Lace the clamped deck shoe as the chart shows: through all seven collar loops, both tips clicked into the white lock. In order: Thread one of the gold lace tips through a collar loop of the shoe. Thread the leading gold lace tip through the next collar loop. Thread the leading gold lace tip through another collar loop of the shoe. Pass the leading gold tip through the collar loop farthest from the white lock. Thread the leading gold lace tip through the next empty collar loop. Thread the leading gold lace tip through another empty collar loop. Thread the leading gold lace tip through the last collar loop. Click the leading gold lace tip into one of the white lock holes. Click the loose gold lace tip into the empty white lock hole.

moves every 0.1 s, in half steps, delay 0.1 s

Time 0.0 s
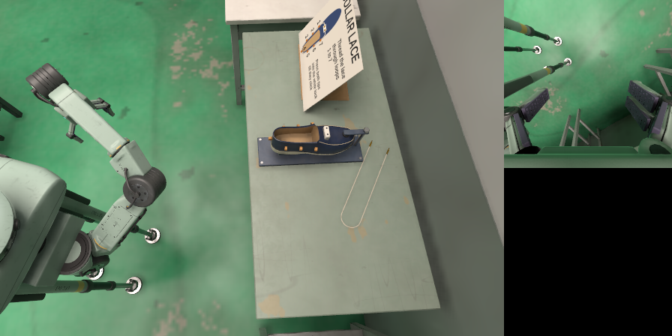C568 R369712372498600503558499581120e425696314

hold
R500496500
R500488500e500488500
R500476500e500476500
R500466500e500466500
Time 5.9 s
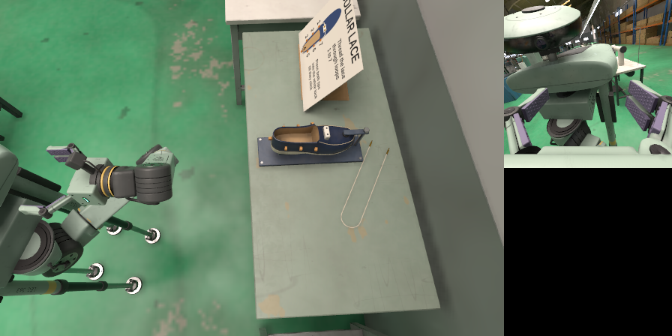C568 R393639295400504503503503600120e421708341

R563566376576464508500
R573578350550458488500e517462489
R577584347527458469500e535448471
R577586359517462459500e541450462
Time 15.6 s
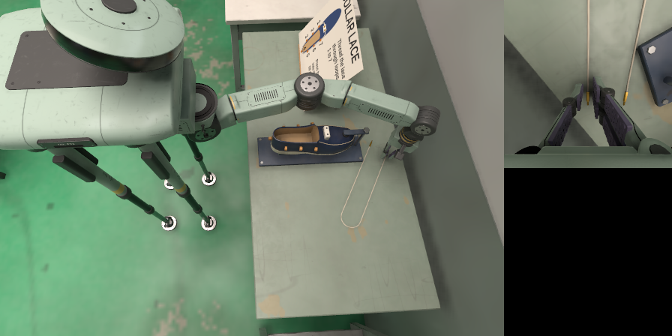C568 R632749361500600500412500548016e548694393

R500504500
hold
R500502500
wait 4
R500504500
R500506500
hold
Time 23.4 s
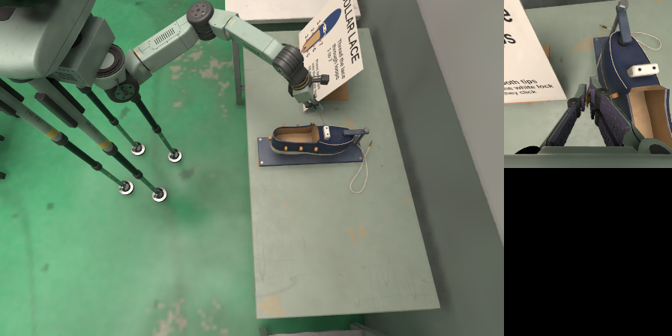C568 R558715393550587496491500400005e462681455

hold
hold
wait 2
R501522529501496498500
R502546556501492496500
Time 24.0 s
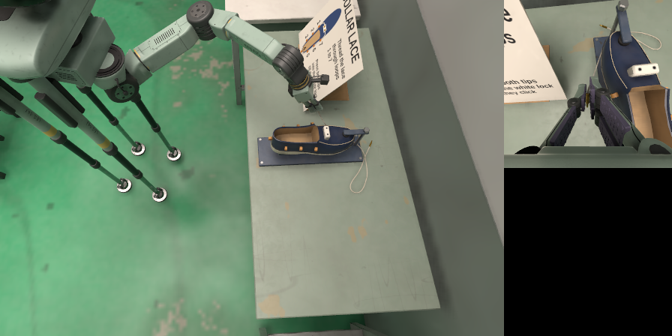C568 R558718397551586497493501400005e461681457

R502558571501492496500
R497558565501492496500
R494556562499490498500
R495554557498490499500
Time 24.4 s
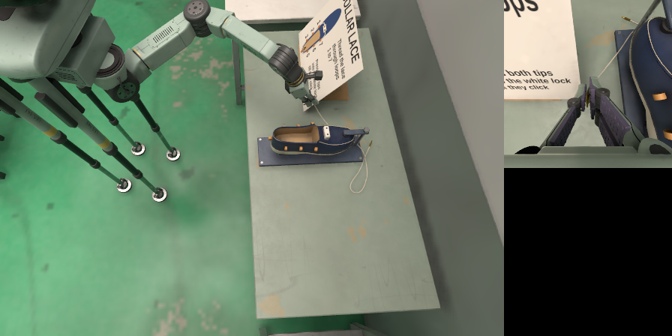C568 R557729409553585500499501400005e456688467

R509534536
R523512514
R531500500
R533500501
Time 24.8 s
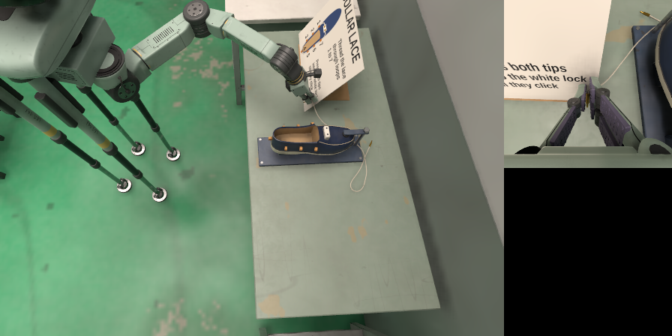C568 R561734414553585501501500400005e456690467

R533500501
R531500502
R518500501
hold
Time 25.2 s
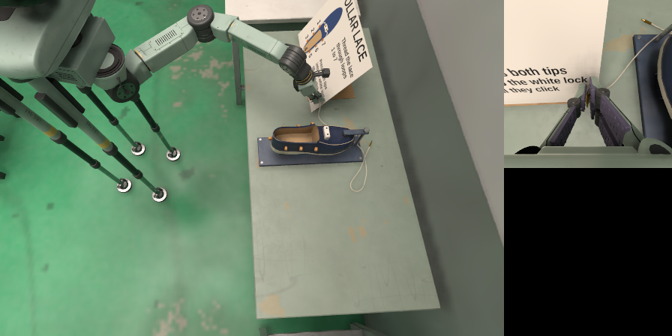C568 R567734414553585501501500400005e459691463

hold
hold
R495496488489508510500
R489492478478516519500
R488490476474518520500
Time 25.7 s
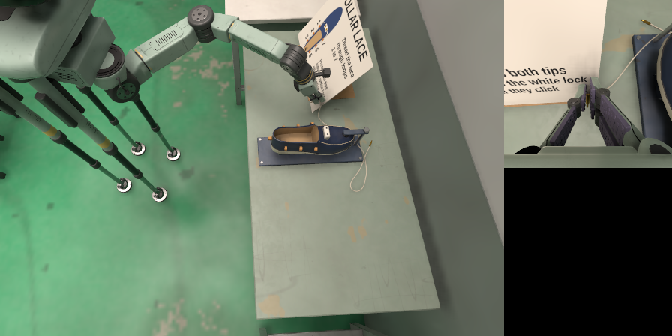C568 R566733413549587494498495400005e460692462

R490490477471516517500
R493490480468514512500
R494490482466512510500
R496490482464510509500
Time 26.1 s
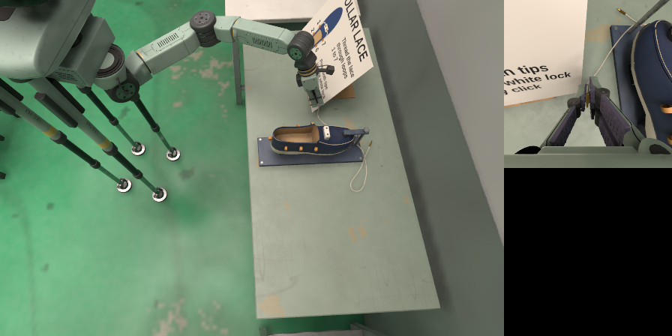C568 R564731407536587466487469406005e461697462

R496488482463510507500
R496488482462508502500
R498488483465506501500
R498486483463506500500
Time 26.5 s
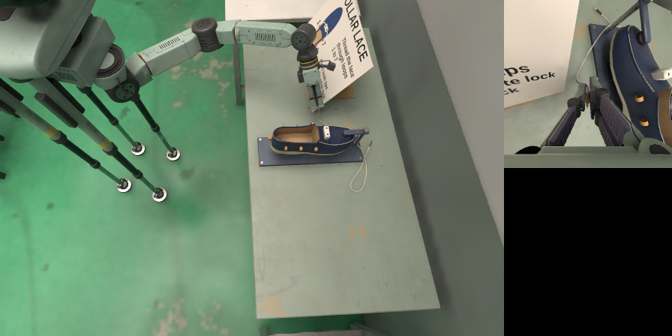C568 R564728404531577445483447417005e461705462

R498486483461506498500
R498488483461504498500
R499488481461502498500
R499490481461500498500
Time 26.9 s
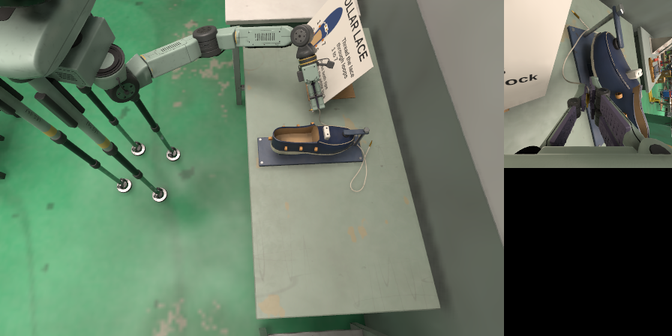C568 R563725400529559424480426435005e459715463

R499490481461498498500
R499492481462498496500
R499494479462496496500
R502496478463494498500
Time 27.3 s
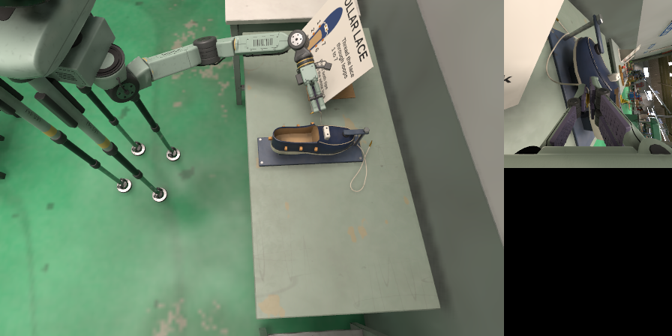C568 R563723396531534411479412458005e457727462

R502496476463494500500
R502494476465494501500
R504496478468492502500
R502498486479494501500
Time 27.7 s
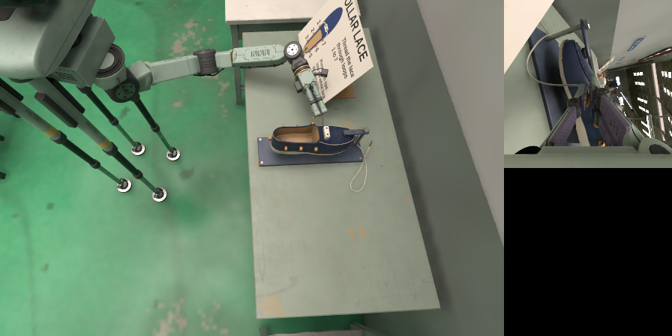C568 R564722392536510407480404482005e454739459

hold
hold
hold
hold
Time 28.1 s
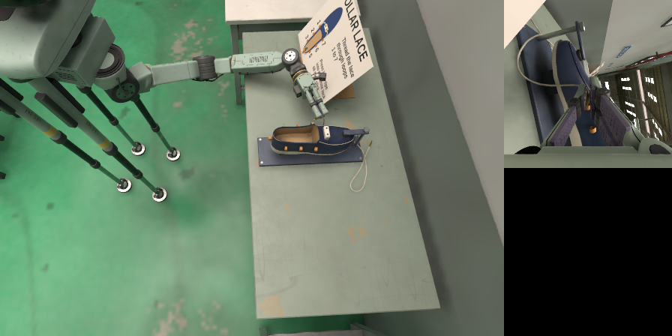C568 R564722390537504407481403488005e454741458

hold
R503500495
R505500491
R505500489
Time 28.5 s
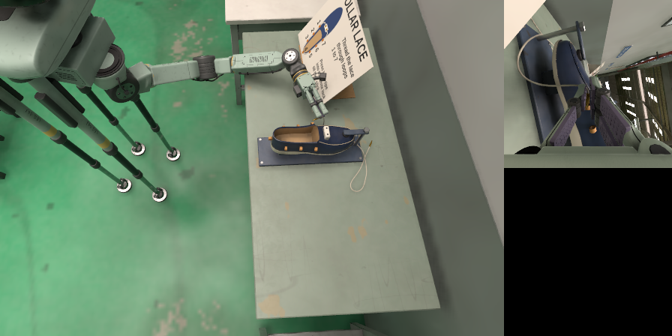C568 R564722390537504407481403488005e454740457

R505500491
R503500490
R503500490
R500500494
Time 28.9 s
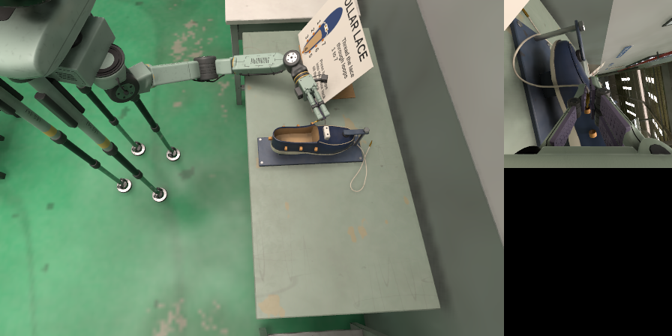C568 R565722388537504407481403488005e455740456

R497502497
R492504498498502499500
R491504495496504499500
R492504492496510499500
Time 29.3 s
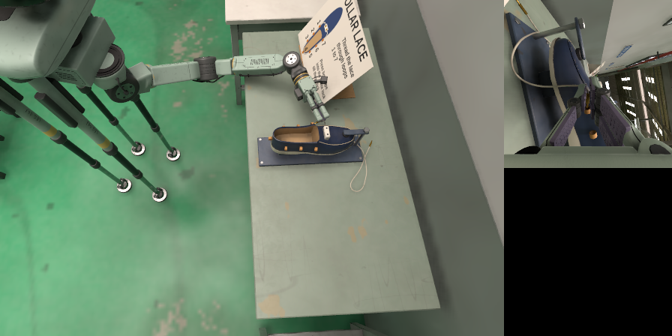C568 R564722387537503407480403489005e454741456

R494504492496514499500
R496502493496516499500
R496502493496514499500
R497500495498510499500
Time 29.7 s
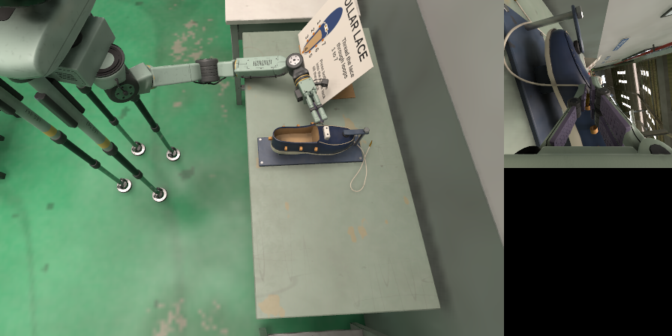C568 R563723385527500404478403494005e458739452

R499500496500508500500
hold
hold
hold
